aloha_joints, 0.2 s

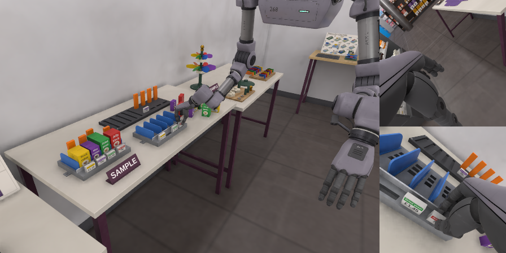R joints -18 2 78 -45 -61 104, 275 -389 48, 2 -6 -100, 18 -98 6, 6, tips 14 37 124, 21 57 126, 5 58 125, -12 42 57, -28 39 51. L joints 0 21 100 19 -62 4, 487 386 220, 0 0 -100, -100 0 0, 96, tips 15 12 123, 26 -105 124, 5 -106 125, -16 -106 122, -40 -102 103. Torso joints 740. Base. Camera 1129 427 660, -66 -58 -47, -68 74 4
[-0.002, 0.369, 1.743, 0.331, -1.084, 0.070, 1.00, 0.015, 0.012, 0.123, 0.026, -0.105, 0.124, 0.005, -0.106, 0.125, -0.016, -0.106, 0.122, -0.040, -0.102, 0.103, -0.316, 0.026, 1.369, -0.789, -1.060, 1.808, 0.06, 0.014, 0.037, 0.124, 0.021, 0.057, 0.126, 0.005, 0.058, 0.125, -0.012, 0.042, 0.057, -0.028, 0.039, 0.051, 0.740, 0.000, 0.000, 0.000]

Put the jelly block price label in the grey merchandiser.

[-0.002, 0.369, 1.743, 0.331, -1.085, 0.070, 1.00, 0.015, 0.012, 0.123, 0.026, -0.105, 0.124, 0.005, -0.106, 0.125, -0.016, -0.106, 0.122, -0.040, -0.102, 0.103, -0.316, 0.026, 1.368, -0.790, -1.060, 1.809, 0.07, 0.014, 0.036, 0.124, 0.021, 0.058, 0.126, 0.005, 0.059, 0.125, -0.011, 0.041, 0.057, -0.027, 0.039, 0.051, 0.740, 0.000, 0.000, 0.000]
